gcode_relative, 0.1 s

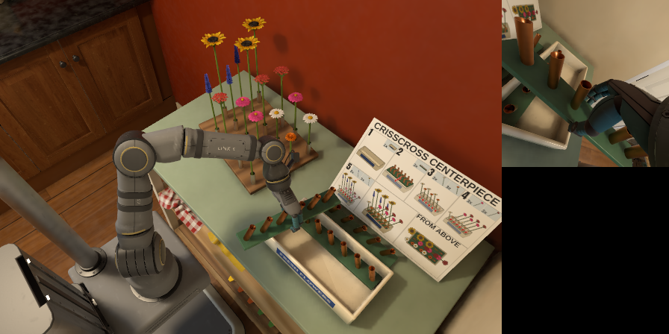R 420 -162 169, 0 2 -100, -25 -97 -2, 46, tips 13 11 105, 18 69 105, 4 70 105. Base. Camera 55 -422 1017, 38 44 -81, 75 -67 -1

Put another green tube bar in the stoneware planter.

G91 G1 X5.1 Y-18.7 Z0.4 A0.2 B-0.1 C4.1 S31.1
